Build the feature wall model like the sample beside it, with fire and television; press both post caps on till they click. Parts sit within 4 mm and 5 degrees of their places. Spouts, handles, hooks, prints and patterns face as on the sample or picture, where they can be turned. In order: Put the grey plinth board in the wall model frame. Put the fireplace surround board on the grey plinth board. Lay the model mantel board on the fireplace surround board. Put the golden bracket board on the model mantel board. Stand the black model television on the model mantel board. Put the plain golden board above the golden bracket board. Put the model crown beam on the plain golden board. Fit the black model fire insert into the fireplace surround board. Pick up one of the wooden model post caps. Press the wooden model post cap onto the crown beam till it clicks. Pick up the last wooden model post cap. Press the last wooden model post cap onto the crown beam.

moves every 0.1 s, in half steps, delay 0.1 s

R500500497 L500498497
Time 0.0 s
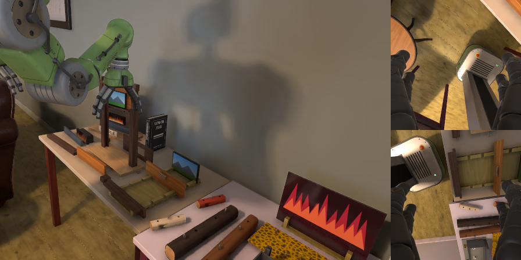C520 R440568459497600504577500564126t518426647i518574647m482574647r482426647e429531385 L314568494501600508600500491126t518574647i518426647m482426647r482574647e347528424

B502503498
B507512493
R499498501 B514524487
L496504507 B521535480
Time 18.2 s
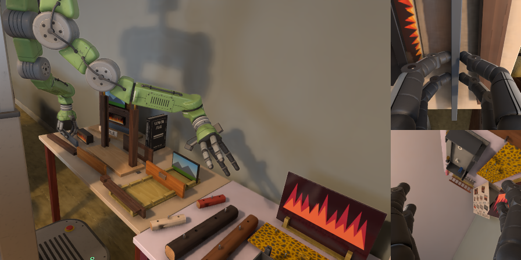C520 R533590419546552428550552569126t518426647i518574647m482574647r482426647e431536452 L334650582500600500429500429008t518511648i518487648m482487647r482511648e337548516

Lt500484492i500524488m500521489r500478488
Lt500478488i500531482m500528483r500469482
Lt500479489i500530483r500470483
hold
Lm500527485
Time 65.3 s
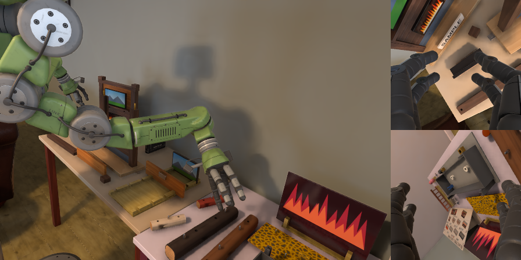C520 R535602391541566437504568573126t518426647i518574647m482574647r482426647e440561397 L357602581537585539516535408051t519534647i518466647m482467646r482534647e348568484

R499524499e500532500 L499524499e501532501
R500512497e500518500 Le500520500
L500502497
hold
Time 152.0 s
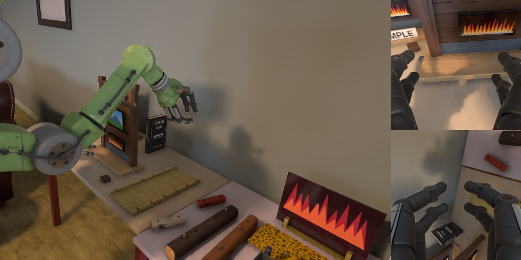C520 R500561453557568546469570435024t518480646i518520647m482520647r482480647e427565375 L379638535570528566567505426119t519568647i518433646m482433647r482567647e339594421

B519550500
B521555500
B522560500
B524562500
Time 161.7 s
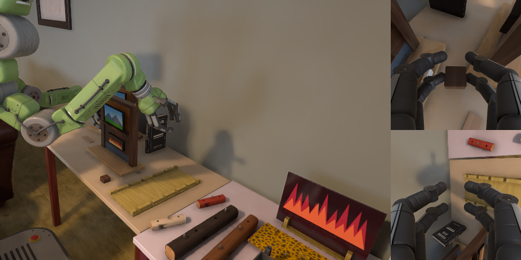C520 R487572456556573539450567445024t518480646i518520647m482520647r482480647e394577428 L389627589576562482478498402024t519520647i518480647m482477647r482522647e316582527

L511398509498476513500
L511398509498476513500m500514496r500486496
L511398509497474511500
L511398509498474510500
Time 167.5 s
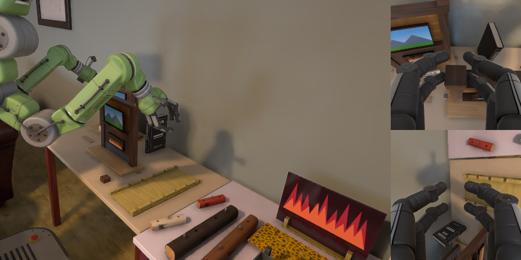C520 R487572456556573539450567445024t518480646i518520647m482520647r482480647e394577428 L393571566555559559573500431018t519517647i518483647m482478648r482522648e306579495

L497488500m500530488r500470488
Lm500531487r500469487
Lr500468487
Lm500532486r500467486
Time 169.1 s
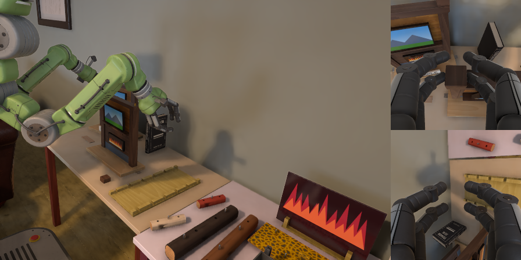C520 R487572456556573539450567445024t518480646i518520647m482520647r482480647e394577428 L393571566555559559573500431018t519517647i518483647m482479648r482522648e306579495

Lm500525486r500472485
Lm500523487r500474486
Lm500522488r500475487
L496494498m500521489r500476488
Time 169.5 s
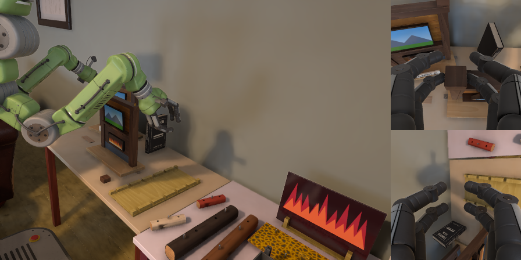C520 R487572456556573539450567445024t518480646i518520647m482520647r482480647e394577428 L393571566555559559573500431038t519527647i518473647m482478645r482522646e306579495

L493488496t500504500i500496500m500517491r500480490
L488476490t500509500i500492500m500511494r500486493
L481458480m500509495r500488494
L474442472m500506496r500490494
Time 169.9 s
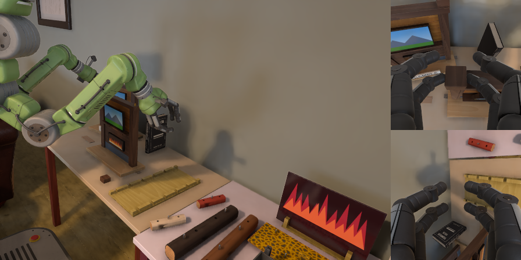C520 R487572457556574539450567445024t518480646i518520647m482520647r482480647e394577428 L392570566555559559573500432050t519533647i518468647m482478644r482523645e306579495

L474446472m500504498r500493496
L481466482m500486505r500514505
L492482491m500482506r500520507
L499494499m500484504r500518505
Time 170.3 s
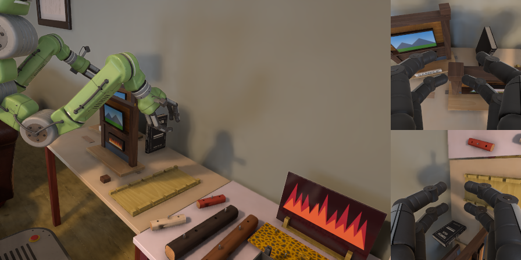C520 R486572456556573539450567445024t518480646i518520647m482520647r482480647e394577428 L388559561556558559573500432055t519536647i518465647m482477644r482521643e305576495

hold
Lr500505500
hold
L497500494499502501500t500502500i500497500m500497500r500503500
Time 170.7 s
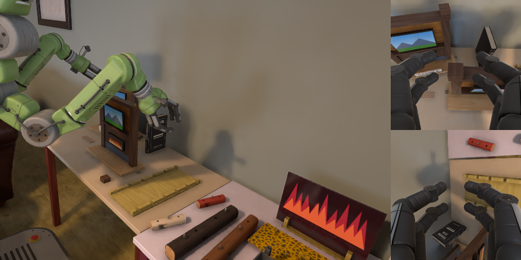C520 R487572456556573539450567445024t518480646i518520647m482520647r482480647e394577428 L388560561555559559573500432055t519536647i518465647m482465646r482535646e306576495

L499504487498506504500
L502510479496510507500i500498500
L505518468494516511500
L507524455491524514500
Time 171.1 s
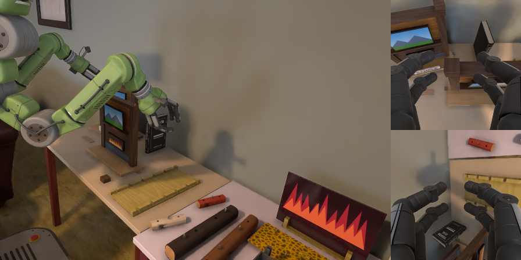C520 R487572456556573539450567445024t518480646i518520647m482520647r482480647e394577428 L389561557556562555569501428059t519538647i518462647m482463646r482537646e305575495

L507528446490528515500
L507532444490532515500
L509536442490534515500
L511538442490534512500e497498497
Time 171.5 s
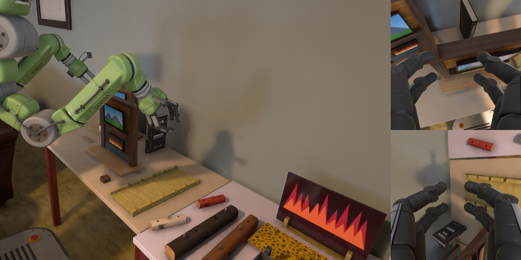C520 R487572456556573539450567445024t518480646i518520647m482520647r482480647e394577428 L391568546558572538552503414059t519538647i518462647m482462646r482537646e303573494

L514540445491534511500e497502497
L516544447490536510500e494504497
L517548448490538507500e493506496
Re500500500 L516552449493538504500e494514497
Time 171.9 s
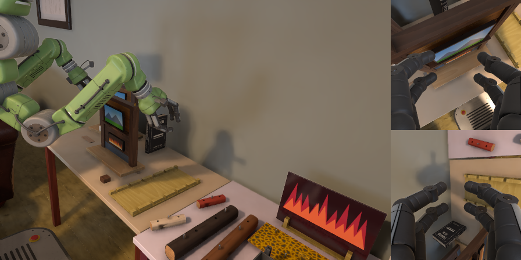C520 R487572456556573539450567445024t518480646i518520647m482520647r482480647e394577428 L394579532559579515524500403059t519538647i518462647m482462646r482537646e302574493

L518556452493538501500
L521560452492538500500
L522562454493536498500
L522564454495536494500
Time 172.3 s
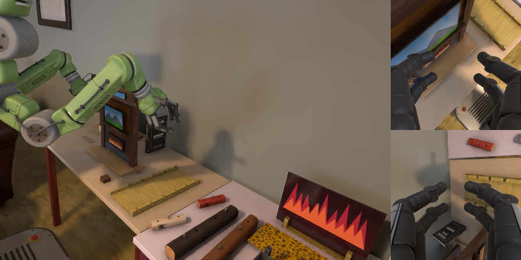C520 R487572456556573539450567445024t518480646i518520647m482520647r482480647e394577428 L398590522560580497500496400059t519538647i518462647m482462646r482537646e301577492

L522566454495536491500
L522566457495536491500
L522566457495536491500
L524566455495536489500
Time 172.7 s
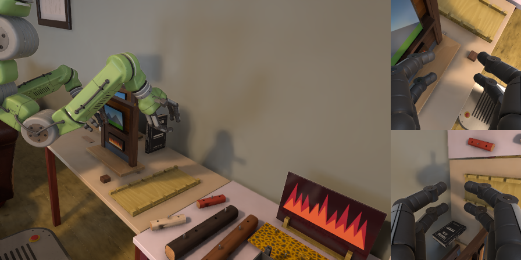C520 R487572456556573539450567445024t518480646i518520647m482520647r482480647e394577428 L404605512560576477473493404059t519538647i518462647m482462646r482537646e301581492

L524566455495536486500
L522566454495534483500
L522568454495532480500
L522566457495530480500
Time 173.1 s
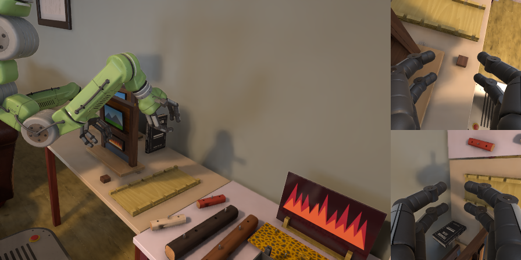C520 R487572456556573539450567445024t518480646i518520647m482520647r482480647e394577428 L409619501560569459448494415059t519538647i518462647m482462646r482537646e303585493

L521562458495530480500
L519560462495524483500
L518558469496516487500
L515546478500510492500
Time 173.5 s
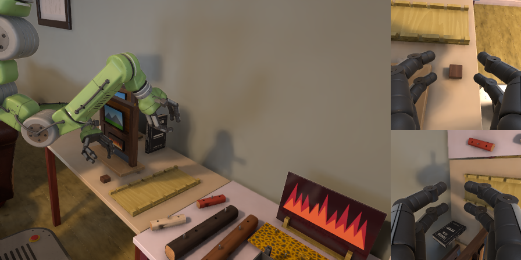C520 R487572456556573539450567445024t518480646i518520647m482520647r482480647e394577428 L414633492558559444432498427059t519538647i518462647m482462646r482537646e307589495

L509532486
L503518492
L500506497
hold
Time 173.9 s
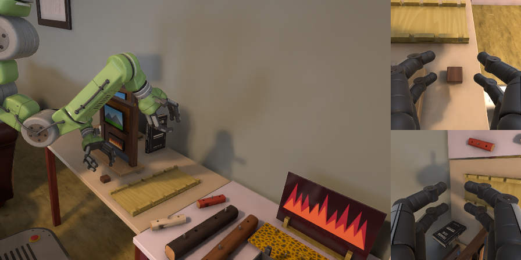C520 R487572456556573539450567445024t518480646i518520647m482520647r482480647e394577428 L416639489558558443430500429059t519538647i518462647m482462646r482537646e309591496

hold
hold
Re492492500 L502508496499500499500t500495500i500505500m500505500r500495500e506486503
L504518493e508488503
L507526490t500495500i500505500m500505500
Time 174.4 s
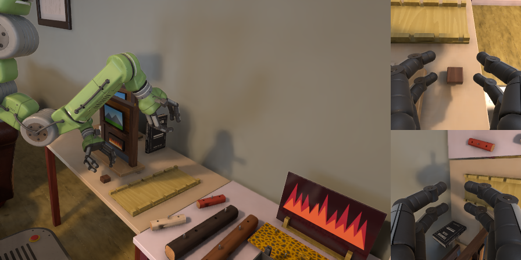C520 R487572456556573539450567445024t518480646i518520647m482520647r482480647e393576428 L417640489558557442430500429055t519535647i518464647m482464646r482535646e310590496

L509532489500498500500i500505499m500504499r500496499
L510530490t500492498i500512497m500512498r500488498
L506528492t500499500i500501500m500501500r500500501
L506520492i500497501m500498501r500503501
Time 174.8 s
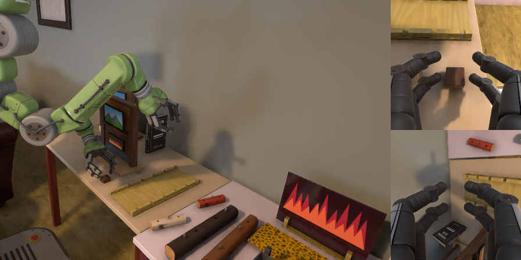C520 R487572456556573539450567445024t518480646i518520647m482520647r482480647e393576428 L419647487559557443430500428039t519529646i518473645m482473645r482527645e312590497

L503516494r500505501
L503508497
hold
L497500500
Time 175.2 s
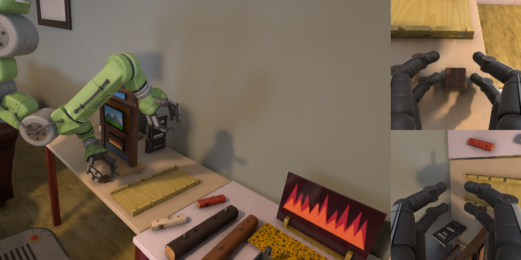C520 R487572456556573539450567445024t518480646i518520647m482520647r482480647e393576428 L420650486559557443430500428046t519531647i518469647m482469646r482531647e314590497

Lt500497500i500503500m500502500r500497500
Lt500492500i500509500m500508500r500492500
Lt500499500i500503500m500502500r500498500
Lt500493499i500510498m500510498r500490498
Lt500496500i500504500m500503500r500496500
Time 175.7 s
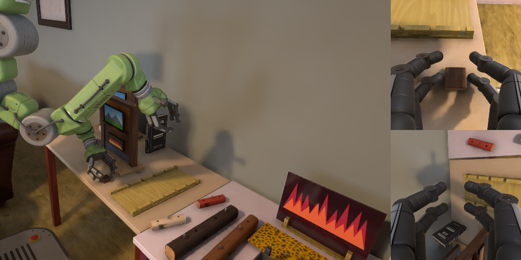C520 R487572456556573539450567445024t518480646i518520647m482520647r482480647e393576428 L420650486559557443431500428037t519527647i518474647m482473646r482527647e314590497

Li500504500m500504500r500496500
Lt500499500i500501500r500498500
Lt500494498i500510497m500511497r500489497
Lt500488495i500518493m500519493r500480493
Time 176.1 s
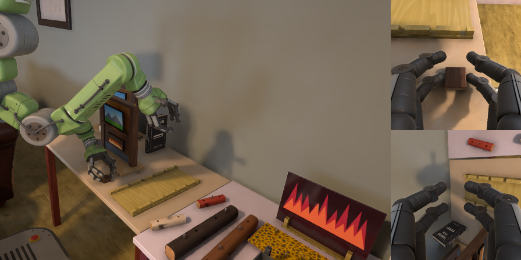C520 R487572456556573539450567445024t518480646i518520647m482520647r482480647e393576428 L420650486559557443431500428024t519521646i518480646m482477646r482523646e314590497

Lt500487495i500519492m500522491r500478491
Li500512495m500521492
Lt500509504i500486506m500502501r500498501
hold
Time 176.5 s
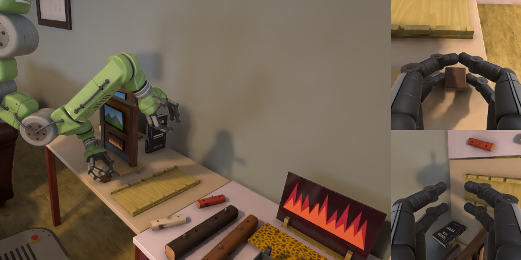C520 R487572456556573539450567445024t518480646i518520647m482520647r482480647e393576428 L420650486559557443431500428002t519512643i518494641m482477646r482522646e314590497

Lm500503501
Lm500505500r500496500
hold
Lm500506499r500495499
L499494499r500494498
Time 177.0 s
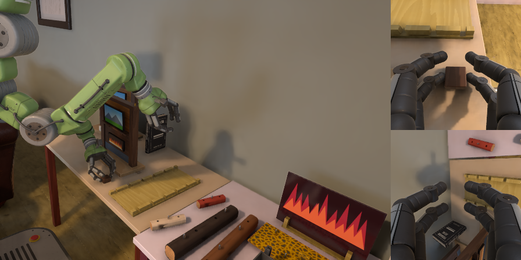C520 R487572456556573539450567445024t518480646i518520647m482520647r482480647e393576428 L420650486559557443431500428024t519520646i518480646m482477648r482523648e314590497

L499484499m500507498
L499472499r500493498
L500460500m500508498r500493498
L499460501r500492498
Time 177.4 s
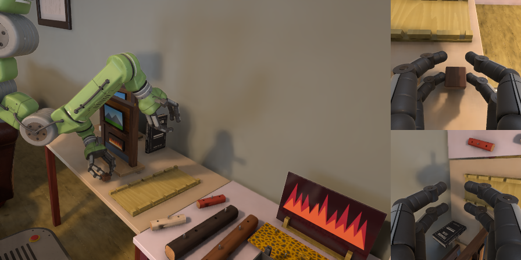C520 R487572456556573539450567445024t518480646i518520647m482520647r482480647e393576428 L420646486559557443431500428024t519520646i518480646m482477648r482523647e313590497

L499466501m500509497
L499480499r500491497
L499490499
Lm500509497r500490497
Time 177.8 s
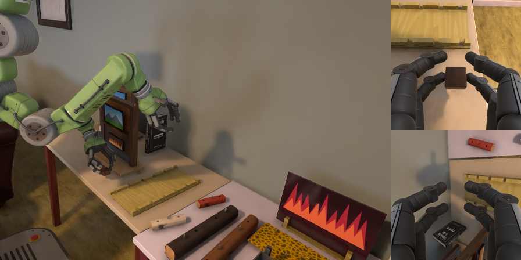C520 R487572456556573539450567445024t518480646i518520647m482520647r482480647e393576428 L420640486559557443431500428024t519520646i518480646m482477647r482523647e312589497

Lm500510497r500490497
Lr500489497
L499492501m500511497
L499478501r500488497
L497458503
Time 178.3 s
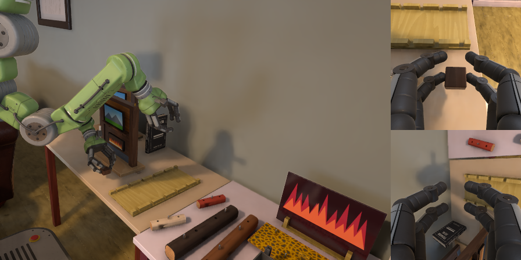C520 R487572456556573539450567445024t518480646i518520647m482520647r482480647e393576428 L420638486559557443431500428024t519520646i518480646m482477647r482523647e311589497

L496436507501498499500m500512496
L494418511r500487496
L494408514501498499500m500513496
L495404515503498497500r500486496
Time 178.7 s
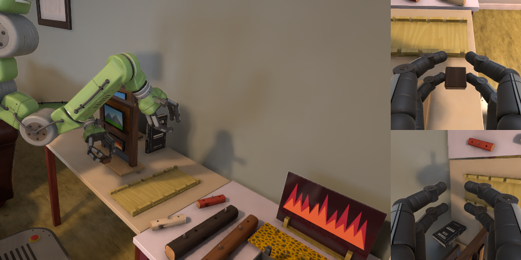C520 R487572456556573539450567445024t518480646i518520647m482520647r482480647e393576428 L419624488560557444432501427024t519520646i518480646m482478647r482523647e309587496

L495402515504498499500m500513496
L495400515503498500500m500514496
L497400517501498499500r500485495
L500402517501498499500
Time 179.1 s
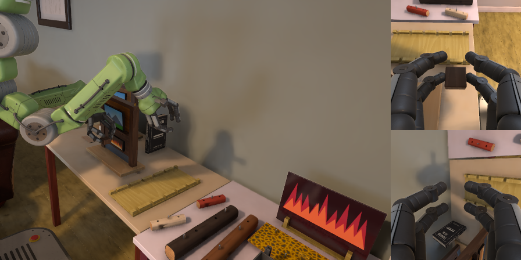C520 R487572456556573539450567445024t518480646i518520647m482520647r482480647e393576428 L419603492562558447433503426024t519520646i518480646m482478647r482523647e310583496

L502404520501498499500m500515495
L505402523501498499500r500484495e535478517
L509404527m500516495e543478522
L516408529
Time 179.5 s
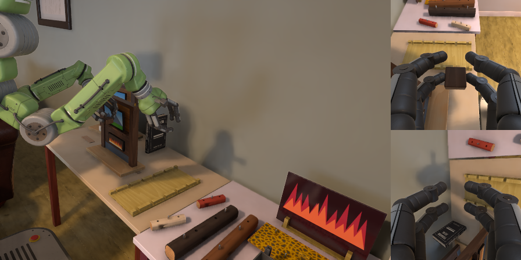C520 R487572456556573539450567445024t518480646i518520647m482520647r482480647e393576428 L420583496563558449435505425024t519520646i518480646m482478647r482522647e315578499

L523410533r500483494
L533418541
L545430548499500501500m500517494
L555448552497502503500r500482494
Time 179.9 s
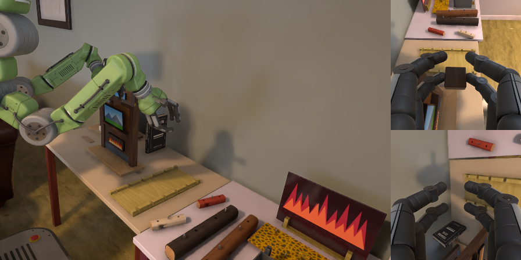C520 R487572456556573539450567445024t518480646i518520647m482520647r482480647e393576428 L426565504563558449434504425024t519520646i518480646m482478647r482522647e327570506

L564468556496504501500m500518494
L561492550496502501500
L548514540497502503500
L532526525m500519493r500481493
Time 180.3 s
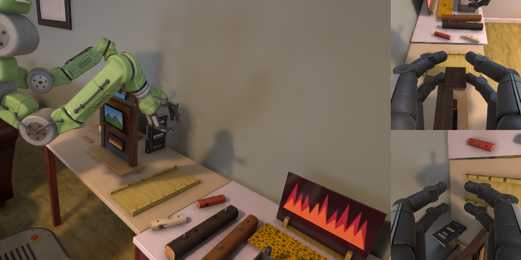C520 R487572456556573539450567445024t518480646i518520647m482520647r482480647e393576428 L440560515560558445432500427024t519520646i518480646m482478647r482522647e342560515

L512526510
L500520503
Lm500520493r500480493
L497502500
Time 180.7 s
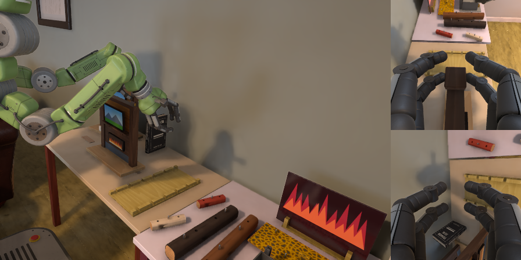C520 R487572456556573539450567445024t518480646i518520647m482520647r482480647e393576428 L443564517559558445432500427024t519520646i518480646m482478647r482522647e345560517

hold
Lm500521493r500479493
hold
Lt500499500i500501500m500514495r500486495
L496504498499500499500t500498500i500504499m500509498r500491498
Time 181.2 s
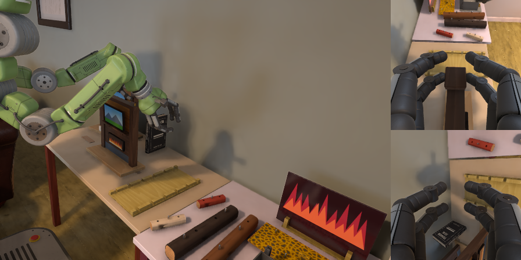C520 R487572456556573539450567445024t518480646i518520647m482520647r482480647e393576428 L443565517560558445432500427024t519520646i518480646m482478647r482522647e345560517

L494510497t500488496i500518493m500521492r500479492
L496514498t500477489i500534482m500537481r500463481
L497514497t500470482i500540472m500549468r500451468
L499512499t500482489i500525484m500545473r500455473
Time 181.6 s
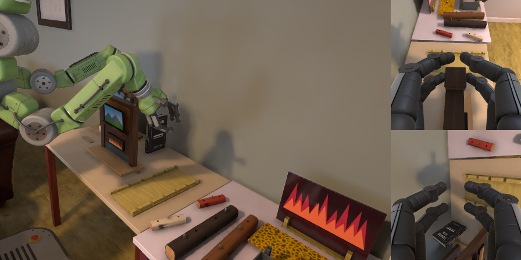C520 R487572456556573539450567445024t518480646i518520647m482520647r482480647e393576428 L443567517560558444432500427000t519508642i518498639m482478646r482522646e344562517

L497510500t500489494i500514492m500537481r500463481
L497508500t500496498i500505498m500529488r500471488
Lt500503501i500497502m500520493r500480493
Lt500510503i500487505m500510498r500491498
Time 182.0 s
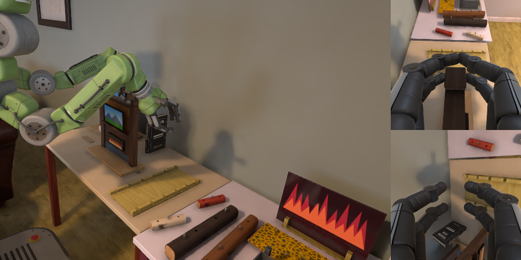C520 R487572456556573539450567445024t518480646i518520647m482520647r482480647e393576428 L443569517560558444432500427000t519508642i518498639m482478646r482521646e343563517

L496498498t500511503i500485505m500506498r500494498
Lt500502500i500496501m500515495r500485495
Lt500488495i500515493m500529488r500472488
Lt499476488i500532481m500543476r500459477
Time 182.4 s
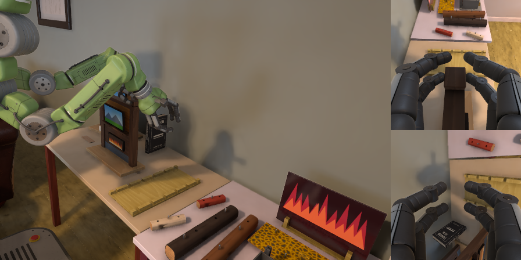C520 R487572456556573539450567445024t518480646i518520647m482520647r482480647e393576428 L443569517560558444432500427016t519518645i518486644m482477647r482522647e343563516

Lt499475485i500534476m500550467r500452468
L497498500t500483490i500523484m500547471r500455472
L497502500t500490494i500514492m500540479r500462480
L497512500t500496498i500505497m500531486r500470487
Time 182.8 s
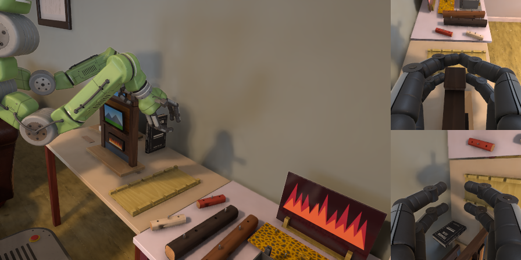C520 R487572456556573539450567445024t518480646i518520647m482520647r482480647e393576428 L443569517560558444432500427000t518508641i518498638m482478646r482521646e343563516

L497520500t500503501i500497502m500522492r500479493
L497526500t500509503i500488505m500512497r500489497
L497530500t500512504i500484506m500507499r500495499
Lt500505502i500492503m500513497r500489497
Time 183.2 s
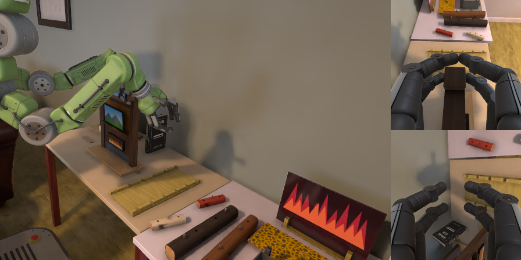C520 R486572456556573539450567445024t518480646i518520647m482520647r482480647e393575428 L443570517561557444432501427001t518512642i518494641m482477647r482521646e343564516

Lt500487494i500517491m500533486r500470487
Lt500472485i500536476m500547472r500455473
Lt500473484i500535475m500550467r500451468
Lt500484491i500522486m500547471r500454472
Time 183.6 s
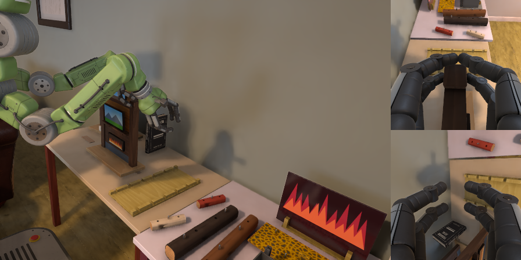C520 R487572456556573539450567445024t518480646i518520647m482520647r482480647e393576428 L443573517560557444432500427000t518508640i518498638m482478646r482521646e343564516

L497504500t500490495i500513493m500540479r500462480
L497500500t500497498i500505498m500532486r500470487
Lt500503501i500497502m500523492r500479492
Lt500509503i500488505m500513496r500489497
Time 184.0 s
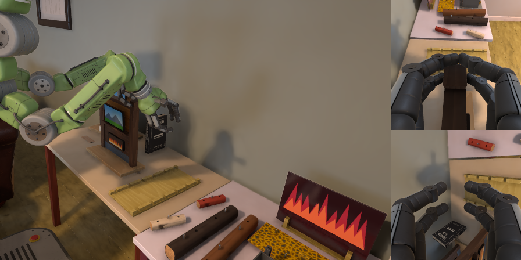C520 R487572456556573539450567445024t518480646i518520647m482520647r482480647e393576428 L443573517560558444432500427000t518509641i518498639m482478646r482521646e343564516

Lt500512504i500483507m500507499r500495499
Lt500504502i500494503m500515496r500486496
Lt500485494i500519490m500534485r500467485
Lt500471484i500538473m500549469r500452470
